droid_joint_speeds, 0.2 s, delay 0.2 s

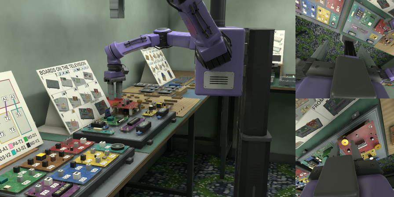R joints 95 43 78 103 -59 -97 123, 496 -159 918, 0 -1 -100, -57 -82 1, 37. L joints 153 41 66 93 9 -139 102, 407 196 1287, 0 0 -100, 0 -100 0, 94. Torso joints 751. Base. Camera 133 1513 1275, 12 -97 -21, -99 -13 1

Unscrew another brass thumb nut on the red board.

[-0.09, -0.04, -0.06, -0.03, -0.15, 0.14, -0.04, 0.60, 0.00, 0.01, 0.00, 0.00, 0.00, 0.00, 0.00, 0.00, 0.000, 0.000, 0.000, 0.00]
